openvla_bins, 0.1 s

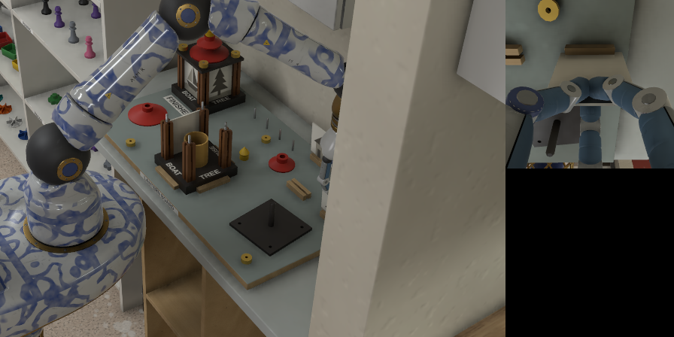R 169 39 1687, -5 79 62, 9 62 -78, 0, tips 0 -7 146, 6 2 146, -8 5 147. Base. Camera 1173, 5 -78 -62

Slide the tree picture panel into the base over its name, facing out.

128 124 124 128 128 128 16 128 128 128 128 128 128 128 128 128 128 128 128
